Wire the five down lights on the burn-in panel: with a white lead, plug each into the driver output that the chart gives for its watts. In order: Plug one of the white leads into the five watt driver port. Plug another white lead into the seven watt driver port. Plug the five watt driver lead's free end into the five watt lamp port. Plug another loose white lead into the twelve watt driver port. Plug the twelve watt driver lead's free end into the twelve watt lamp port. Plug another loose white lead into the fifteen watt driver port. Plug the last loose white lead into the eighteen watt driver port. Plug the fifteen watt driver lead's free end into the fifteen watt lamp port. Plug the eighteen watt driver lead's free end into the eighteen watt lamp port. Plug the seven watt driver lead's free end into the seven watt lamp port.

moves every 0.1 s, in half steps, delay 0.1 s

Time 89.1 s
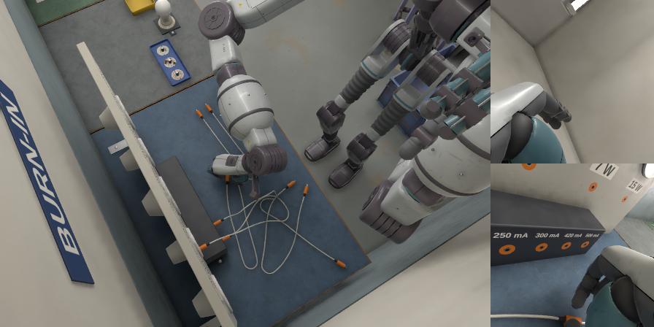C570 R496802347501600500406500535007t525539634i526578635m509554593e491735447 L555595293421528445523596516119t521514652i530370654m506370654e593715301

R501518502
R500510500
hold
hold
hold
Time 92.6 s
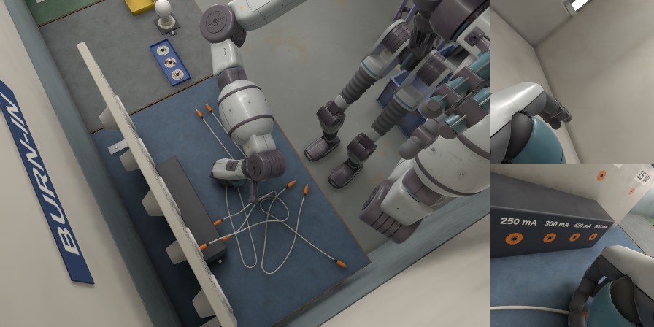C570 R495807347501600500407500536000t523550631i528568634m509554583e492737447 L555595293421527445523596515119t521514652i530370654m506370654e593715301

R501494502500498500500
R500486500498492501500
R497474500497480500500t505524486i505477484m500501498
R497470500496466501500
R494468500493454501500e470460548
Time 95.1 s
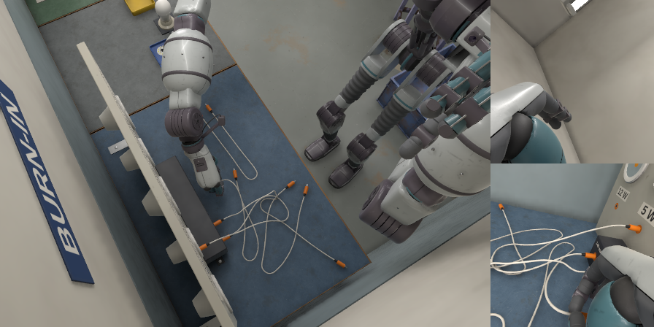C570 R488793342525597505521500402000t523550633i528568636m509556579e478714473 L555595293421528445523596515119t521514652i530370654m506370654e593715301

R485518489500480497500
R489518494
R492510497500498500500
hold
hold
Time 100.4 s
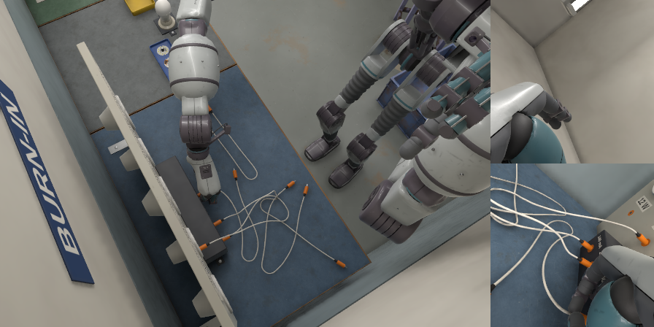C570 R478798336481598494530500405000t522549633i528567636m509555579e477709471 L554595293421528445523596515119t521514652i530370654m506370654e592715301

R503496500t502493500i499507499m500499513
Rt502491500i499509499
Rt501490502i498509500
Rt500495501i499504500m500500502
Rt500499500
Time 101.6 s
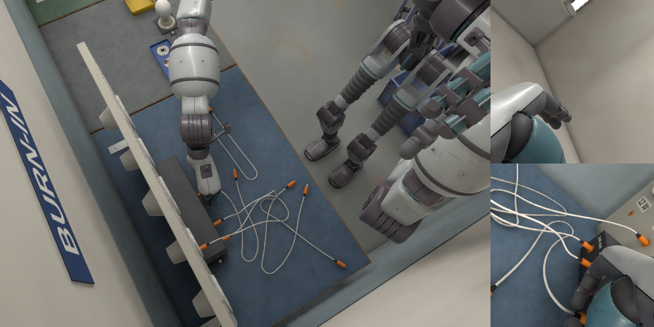C570 R478798336481598494530500405004t524541633i526576635m509554593e477709471 L555595293421527445523596515119t521514652i530370654m506370654e593715301

R511480506502506499500
R515472511502520499500
R519470515500534497500i500501500
R524474521502546496500e498496523
R527478524502556493500e501508523
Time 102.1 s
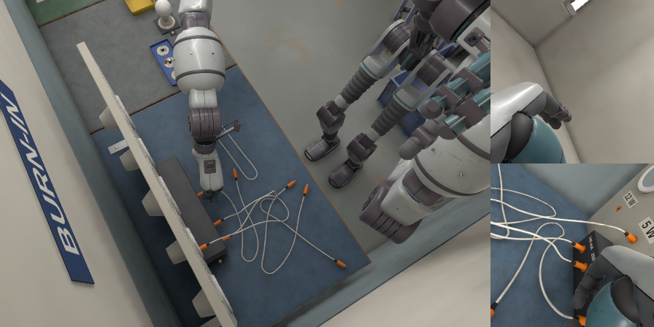C570 R482791340482598500508501400007t524539633i526578635m509554593e477707476 L555595293421527445523596515119t521514652i530370654m506370654e593715301

R525484526499562493500e504522520
R524490524498564494500e506530513
R525498526498562494500
R525498526498562494500
R525500526499564496500
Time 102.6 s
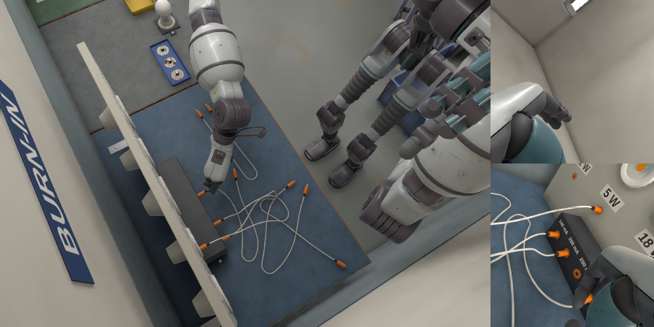C570 R489789347490599505454500411007t524539633i526578635m509554593e479715479 L555595293421527445523596515119t521514652i530370654m506370654e593715301

R525502526499564496500e508530479
R527506524498564494500e509528474
R524506524496564495500e510532472
R524510524497562497500e514538467
R525510523497562497500e515538463
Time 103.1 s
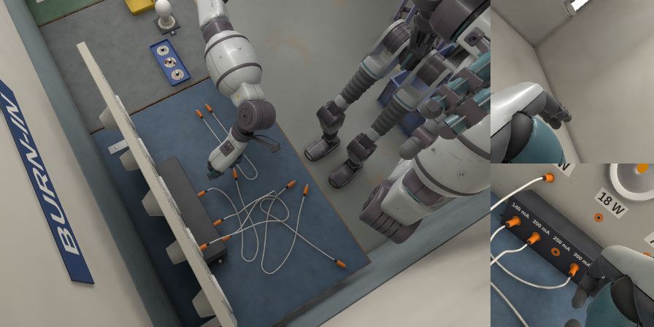C570 R495789354498600504413500451007t524539633i526578635m509554593e481723474 L555595293421528445523596515119t521514652i530370654m506370654e593715301

R524512521497558500500e517538464
R521514518497554500500e517538464
R516518515499544498500
R512518508499534498500
R507518505502522499500
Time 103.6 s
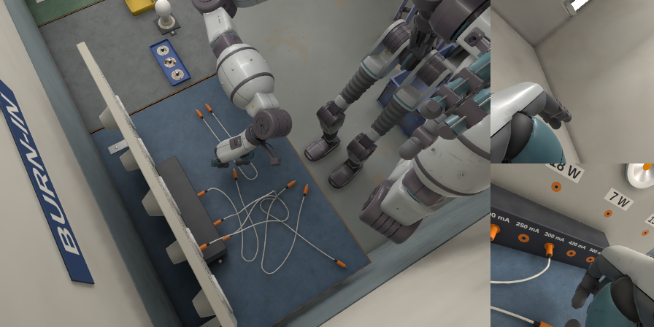C570 R500793358500600500400500495007t524539633i526578635m509554593e485733467 L555595293421527445523596515119t521514652i530370654m506370654e593715301

R505516503503512500500
hold
hold
R499500498500500500500
hold
hold
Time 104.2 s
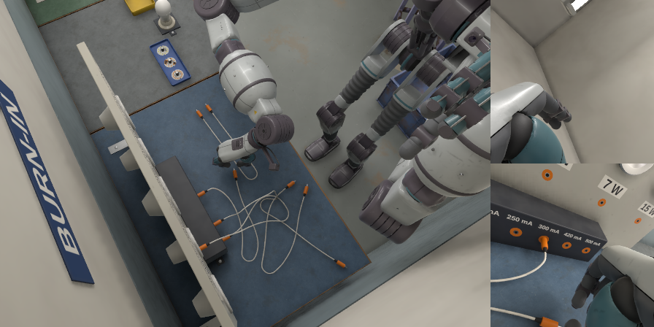C570 R500795358500600501400500499007t524539633i526578635m509554593e486735466 L555595293421527445523596515119t521514652i530370654m506370654e593715301

hold
hold
R502498499
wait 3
R500492500
R502484496
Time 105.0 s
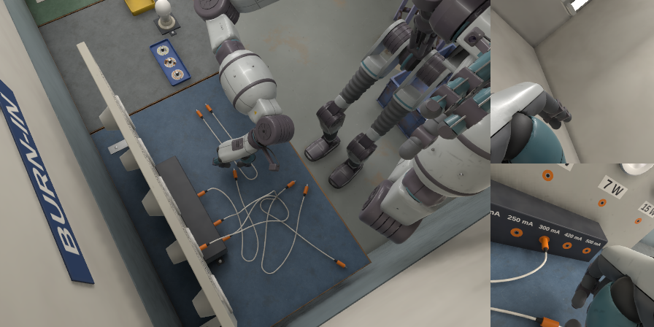C570 R500794358500600501400500499007t524539633i526578635m509554593e486735465 L555595293421527445523596515119t521514652i530370654m506370654e593715301

R506476479500504500500
R511478458500508500500e505496451
R515488442500510500500e513500433
R516500436500510500500e519508430
R515514447500508500500e521514442
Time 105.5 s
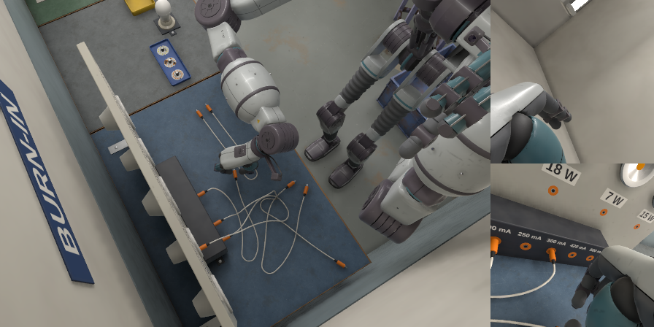C570 R503790347500600500400500505007t524539633i526578635m509554593e489735453 L555595293421527445523596515119t521514652i530370654m506370654e593715301

R511524464498506501500e517516461
R505522482
R500518494
hold
hold
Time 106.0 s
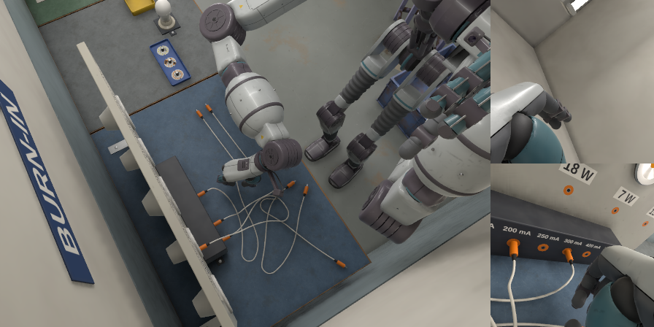C570 R504795342500600500400500508007t524539633i526578635m509554593e491738447 L555595293421527445523596515119t521514652i530370654m506370654e593715301

hold
R503508495500502500500
R505518488
R505534482
R505544482
R504546489e511514491
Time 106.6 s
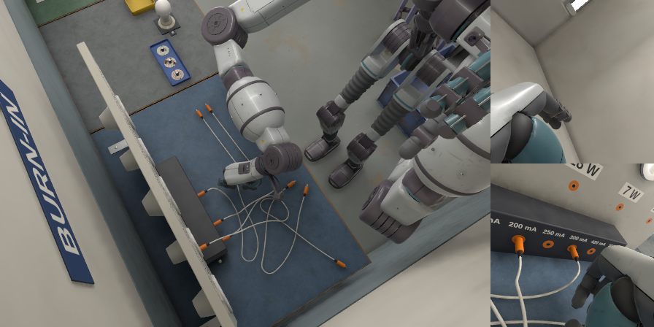C570 R505801339500600500400500509007t524539633i526578635m509554593e494741445 L555595293421528445523596515119t521514652i530370654m506370654e593715301

R502538496499500498500
R499526498
R501518502
R500508500500500500500
hold
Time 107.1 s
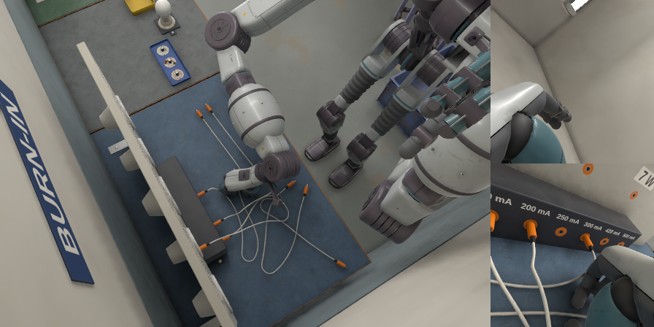C570 R505807338500600499400500509007t524539633i527578634m509554593e495743444 L555595293421527445523596515119t521514652i530370654m506370654e593715301

hold
Rt500504500i500498501
Rt500505500i500497501
hold
R503506500t500503500i500496501
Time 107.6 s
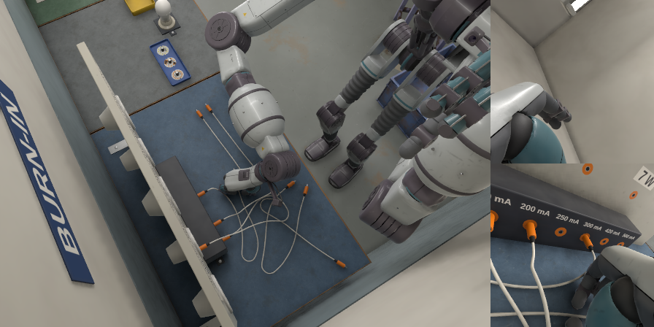C570 R505807338500600499400500509002t524543633i527576634m509554593e495743444 L555595293421527445523596515119t521514652i530370654m506370654e593715301

Rt500502500
Rt500502500i500496501
Rt500503500i500496501
Rt500503500
Rt500503500i500496501
Rt500503500i501496501
Rt500503500i501496501
Rt500504500i501496500
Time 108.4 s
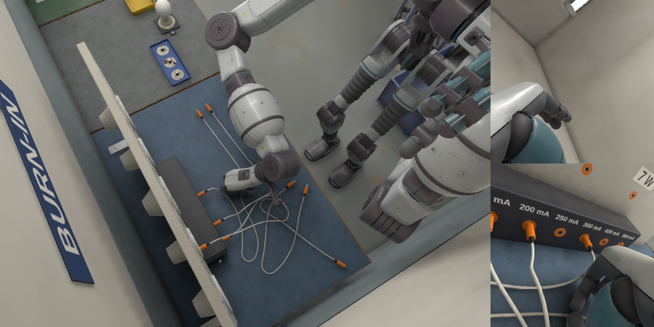C570 R505807338500600499400500509000t524549633i528570635m509554593e495743445 L555595293421527445523596515119t521514652i530370654m506370654e593715301

Ri500495500
Rt500504500
Rt500504500
Rt500505500i501495500
Rt501505497i501495498
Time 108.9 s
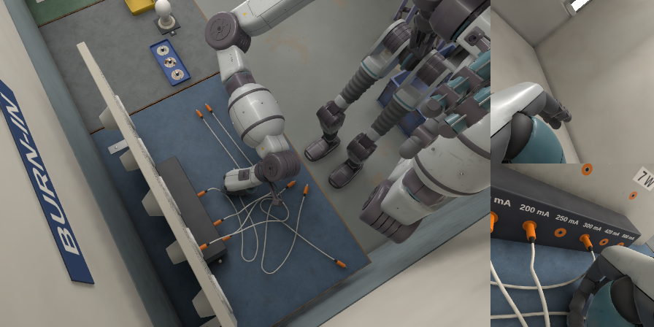C570 R505806338500600499400500509000t524552634i527569636m509554593e495743444 L555595293421527445523596515119t521514652i530370654m506370654e593715301

Rt502515490i503485491m500500497
Rt504524483i505476484m500499496
Rt505526481i506474482
Rm500500496
Rm500500496
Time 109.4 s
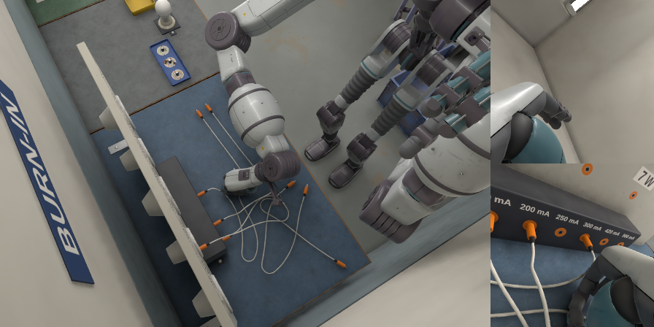C570 R505807338500600499400500509000t525553634i527568635m509554588e495743444 L555595293421527445523596515119t521514652i530370654m506370654e593715301

Ri506475483m500500496
R504502502502498499500m500500496
R504494502502496499500m500500496
R508478503500488500500m500500496
R515460508500478500500m500501497
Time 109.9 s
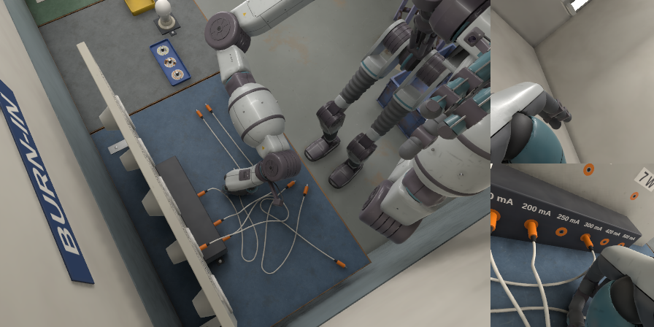C570 R507804339500600500400500503000t525553634i527567635m509554581e494742445 L555595293421527445523596515119t521514652i530370654m506370654e593715301

R526448515500466500500m500501498e473462526
R534446521500456500500m500502498e468456539
R542448524500450500500e467456545
R548460527502446499500e471464549
R551472528502444499500e475468551
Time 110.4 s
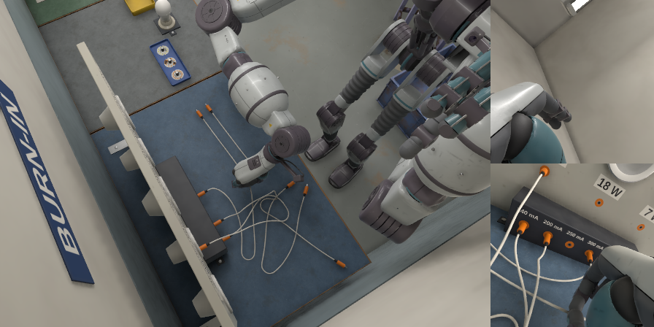C570 R516792344500600500406500466000t525553634i527567635m509556579e487732455 L555595293421527445523596515119t521514652i530370654m506370654e593715301

R553482528500442497500e479472552
R555494526500442497500e482476553
R555506529500444497500e487482552
R553518528499444498500e490488549
R552530526499444498500e493494546
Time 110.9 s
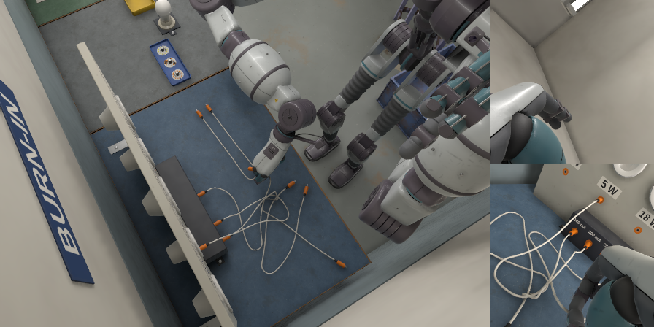C570 R530791351500600501435500424000t525553634i527567635m509556579e483726467 L555595293421527445523596515119t521514652i530370654m506370654e593715301

R552542523500448497500e497500540
R547548520500452497500e501502531
R539550517499460498500e501506523
R529548512499468498500e503508516
R521540506500478497500
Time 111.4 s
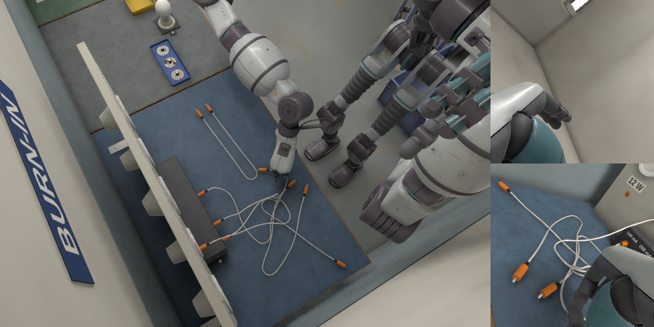C570 R542804356499600501471500404000t525553634i527567635m509556579e482727474 L555595293421527445523596515119t521514652i530370654m506370654e593715301

R514528501500488497500
R511520501
hold
hold
hold
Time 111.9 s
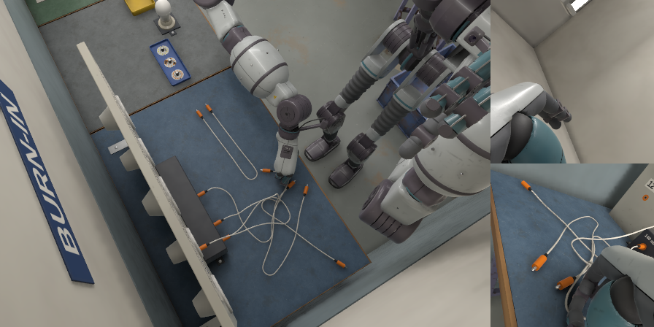C570 R543807356500600500475501403000t525553634i527567635m509556579e483728474 L555595293421527445523596515119t521514652i530370654m506370654e593715301

hold
R501502502t503519486i504482487m500499503
Rt500503495i501495496m500500507
Rt499490500i499507500m500499512
Rt499488500i499509500m500499511
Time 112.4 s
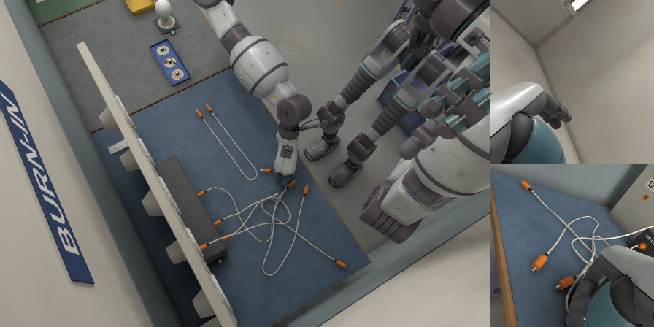C570 R543807357501600501475501403000t524550632i528568634m509555586e483728474 L555595293421527445523596515119t521514652i530370654m506370654e593715301

Rt500488500i499510501
R499500498t500493500i499508501
Rt500498500i499505501
hold
R500500500t500499500i499504501
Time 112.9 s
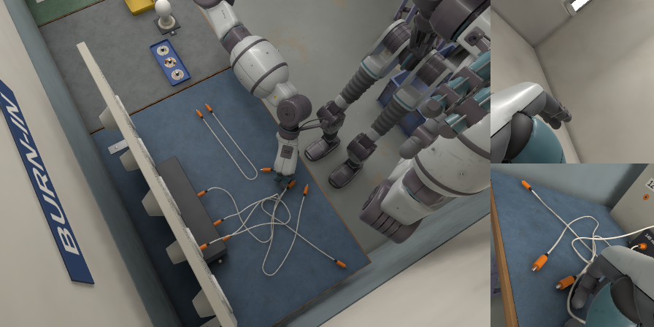C570 R543807357501600501475501403007t524539633i526578635m509554593e483728474 L555595293421527445523596515119t521514652i530370654m506370654e593715301

R499490498t500499500
R494478500i499503501
R480460501i500499500
R463446503i500497500e483454520
R439444506498500501500e479442531
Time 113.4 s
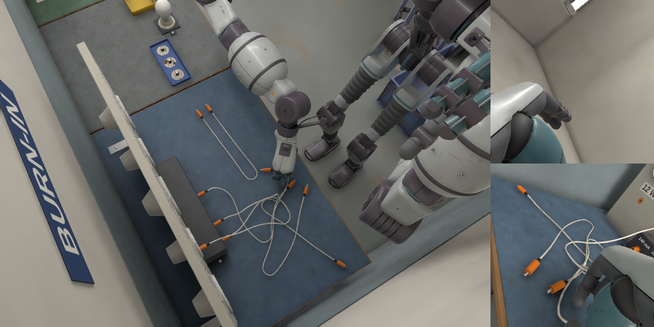C570 R539799357500600501475501403009t524538633i526580635m509554593e481723477 L555595293421527445523596515119t521514652i530370654m506370654e593715301

R426454506i500498500
R427476508
R441490506
R466506503
R484514500
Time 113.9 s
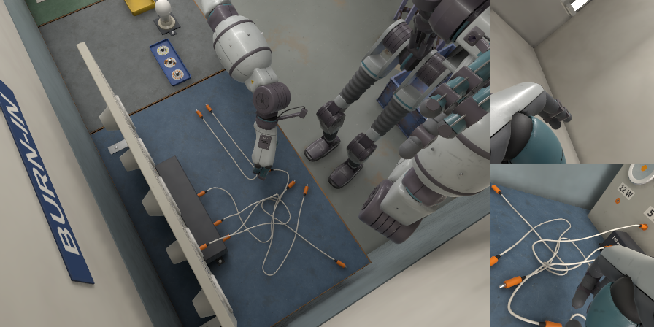C570 R524793358500600500475500403008t524538633i526578635m509554593e479715485 L555595293421527445523596515119t521514652i530370654m506370654e592715301

R497512500
hold
hold
hold
R508504501500498500500
R516508500
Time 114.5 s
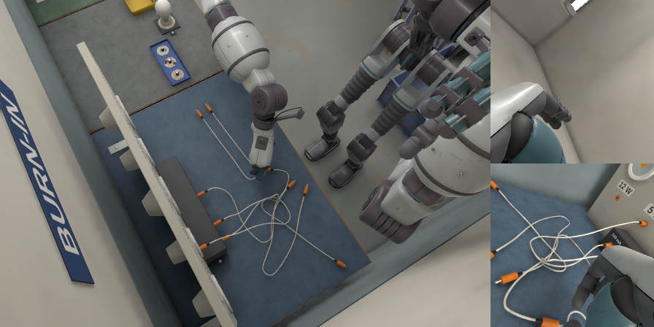C570 R524795358500600500475500403008t524538633i526578635m509554593e479716485 L555595293421527445523596515119t521514652i530370654m506370654e592715301

R527516500500494500500
R533524501500488500500e504508489
R531534502500488500500e504512489
R521538500500490500500e505516490
R514540501e506522495
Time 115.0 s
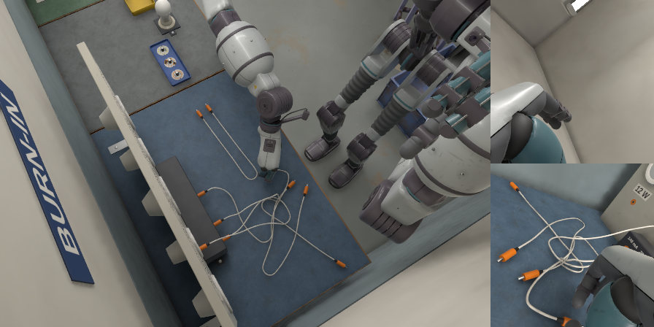C570 R531802359500600500483500401008t524538633i526578635m509554593e480719482 L555595293421528445523596516119t521514652i530370654m506370654e593715301

R504532499e506518498
R501526502
R500516500
hold
hold
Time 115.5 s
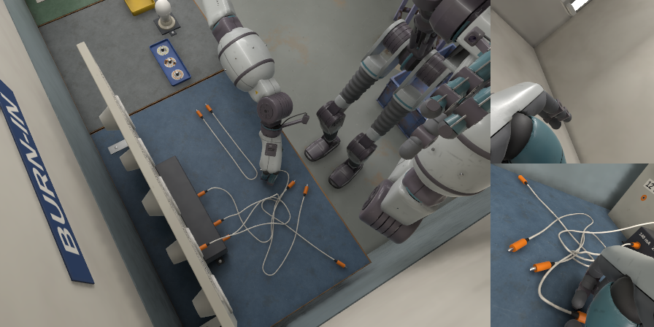C570 R531807358500600500484500401007t524538633i526577634m509554593e481722482 L555595293421527445523596515119t521514652i530370654m506370654e593715301

Ri500500501
Rt500504500i500496501
hold
Rt500504500
Rt500503500i500496500
Rt500503500i500496500
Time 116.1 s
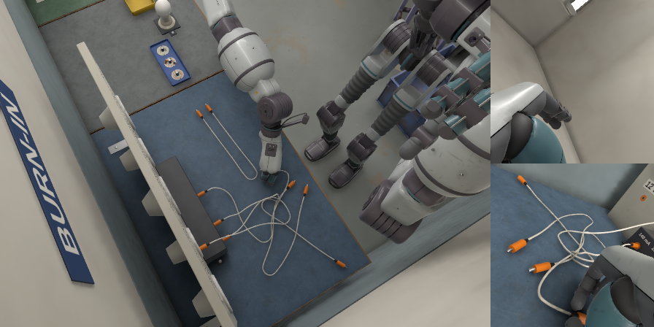C570 R531807358500600500484500401000t524543633i527573635m509554593e481722482 L555595293421527445523596515119t521514652i530370654m506370654e593715301

Rt500503500i500496501
Rt500503500i500496501
Rt500504500i500496501
Rt500504500i500495500
Rt500499500i500500501
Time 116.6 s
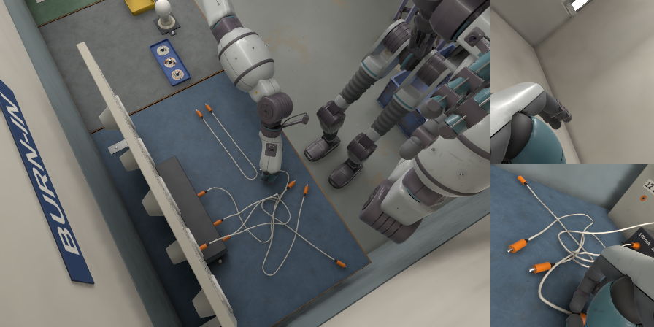C570 R531807358500600500484500401000t524547634i527569635m509554593e481722482 L555595293421527445523596515119t521514652i530370654m506370654e593715301

Rt502508495i502491495m500500498
Rt503518489i504483489m500499496
Rt504526484i505476484
Rt504524486i505478486m500500496
Rt504520488i504480487m500500496
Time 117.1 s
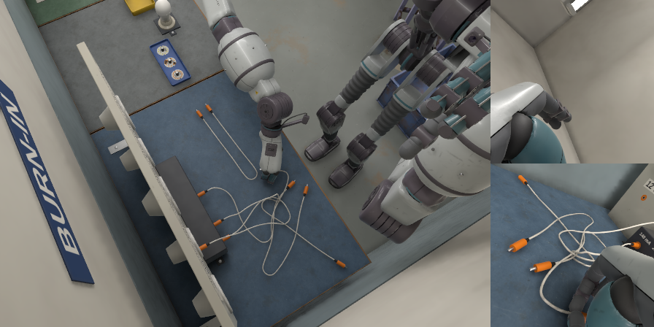C570 R532807358500600500484500401000t524550632i528567634m509554588e481722482 L555595293421527445523596515119t521514652i530370654m506370654e593715301

Rt504518490i504482489m500500496
Rt503516491i503484490m500500496
Rt503514493i503486492
R498502501t502511495i502488494m500501498
R499494498500498500500t502509496i502491495m500501500
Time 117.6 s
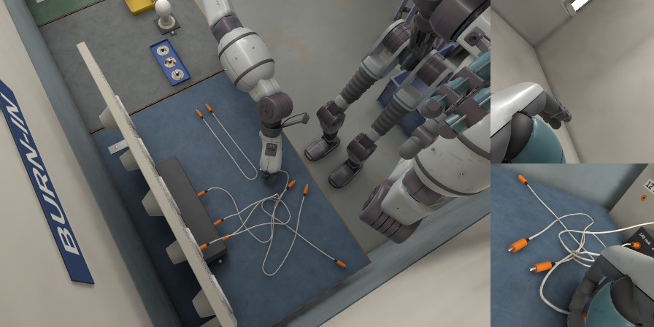C570 R532807358500600500484500401000t524549632i528567635m509554583e481722482 L555595293421527445523596515119t521514652i530370654m506370654e593715301

R501482492500496500500t501506497i501493497m500501501
R503464473500492500500t501504498i501495498m500500503
R506452449500488500500t501502499i501497499m500500503
R505448421500484500500m500500504e488454423
R502450402501480502500
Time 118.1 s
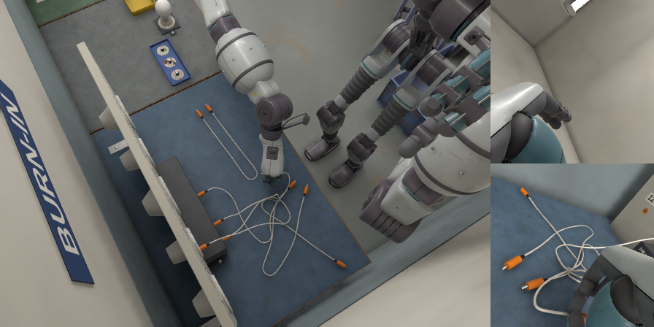C570 R532798348500600499492499400000t524548633i528567635m509555586e479716473 L555595293421527445523596515119t521514652i530370654m506370654e593715301

R496452392501480502500
R493456389500480500500t501504499i500496498
R488460389499482498500e509456404
R483462390499482498500t501505498i501495497
R479464388498482501500t501503499i501497498
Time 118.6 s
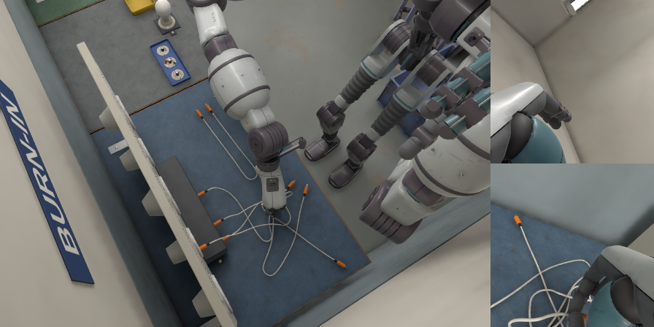C570 R529786317500600501512501401000t524549633i528567636m509555588e480703446 L555595293421527445523596515119t521514652i530370654m506370654e592715301

R475466386498484501500
R474470388498484501500
R469472389498484501500t501504498i500495497e536490413
R465474390498484501500e543500412
R461476391498484501500t501505498i501494497e550512414
